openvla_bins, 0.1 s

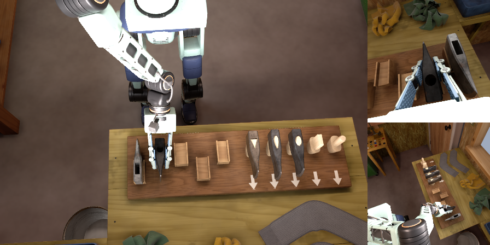R -76 128 1194, -2 90 44, -99 3 -10, 30. Base. Camera 1262, 0 -35 -94

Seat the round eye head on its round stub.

129 128 127 127 118 132 0 128 128 128
